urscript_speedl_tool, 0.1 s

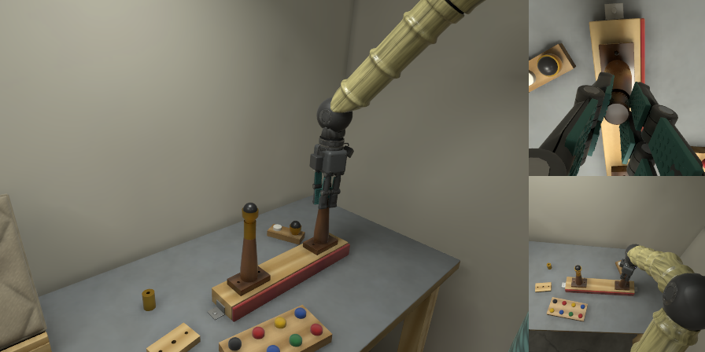R 176 395 854, -1 100 1, 35 1 -94, 19. Camera 581, 1 36 93, 100 -3 0

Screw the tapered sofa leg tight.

speedl(in_tool([-0.001, 0.000, 0.000, 0.00, -0.01, 1.96]), a=5)
rq_move(217)
